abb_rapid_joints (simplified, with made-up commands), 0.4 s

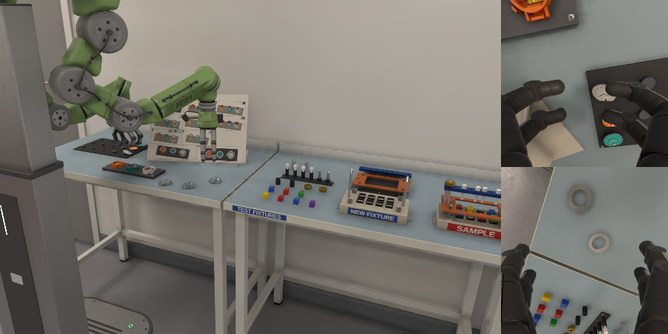R joints 30 -36 76 71 122 145 65, 372 -367 135, 0 0 -100, 89 46 0, 126, tips 18 -74 147, 18 74 147, -18 74 147, -18 -74 147. L joints -14 7 18 83 130 136 42, 497 90 53, 2 -2 -100, 20 98 -1, 42, tips 18 29 131, 18 -29 131, -18 -29 130, -18 29 131. Torso joints 764. Base. Camera -878 -1041 612, 87 35 -36, 38 -92 1
T_ROB_R: MoveAbsJ [30.2,-35.8,76.3,70.9,122.5,144.7,64.6], v10, fine, tool0;
T_ROB_R: g_MoveTo 126.1;
T_ROB_R: Set_thumb [18.4,-73.8,146.7];
T_ROB_R: Set_index [18.4,73.7,146.7];
T_ROB_R: Set_middle [-18.4,73.7,146.7];
T_ROB_R: Set_ring [-18.4,-73.7,146.7];
T_ROB_L: MoveAbsJ [-14.1,6.7,17.9,83.4,129.7,135.8,41.8], v10, fine, tool0;
T_ROB_L: g_MoveTo 42.5;
T_ROB_L: Set_thumb [18.3,29.4,130.5];
T_ROB_L: Set_index [18.4,-29.1,130.9];
T_ROB_L: Set_middle [-18.4,-28.9,130.5];
T_ROB_L: Set_ring [-18.4,28.9,130.6];
Set_torso [764.0];
Set_base [0.0,0.0,0.0];

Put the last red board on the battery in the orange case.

T_ROB_L: MoveAbsJ [-5.0,18.5,12.1,73.5,141.3,119.4,38.4], v300, fine, tool0;
T_ROB_L: g_MoveTo 42.3;
T_ROB_L: Set_thumb [18.3,29.3,130.5];
T_ROB_L: Set_index [18.4,-28.9,130.9];
T_ROB_L: Set_middle [-18.4,-29.5,130.7];
T_ROB_L: Set_ring [-18.4,29.6,130.7];
Set_base [-0.1,0.0,0.0];
